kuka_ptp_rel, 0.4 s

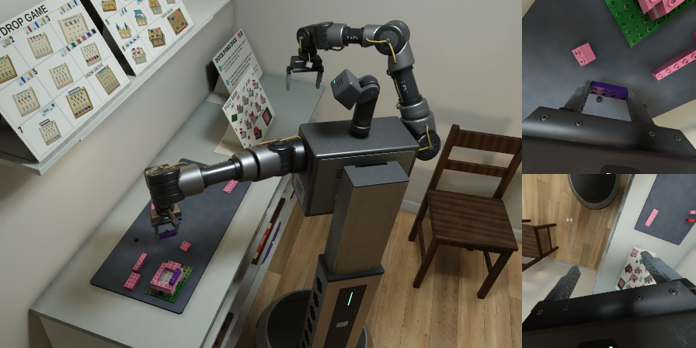R joints 155 -14 -132 84 -26 67 -155, 453 60 1299, 0 0 -100, 0 100 0, 110. L joints 74 110 -109 113 -57 -7 99, 162 633 876, 0 0 -100, -16 99 0, 63. Torso joints 787. Base. Camera -1102 649 2266, 73 -21 -66, -22 -97 6

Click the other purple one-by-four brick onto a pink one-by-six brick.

R: PTP_REL {A1 -0.01, A2 -0.01, A3 -0.03, A4 -0.06, A5 0.01, A6 0.05, A7 -0.03}
L: PTP_REL {A1 -0.69, A2 8.27, A3 -1.79, A4 -0.29, A5 2.26, A6 1.75, A7 8.60}
L: GRIP(52.9)
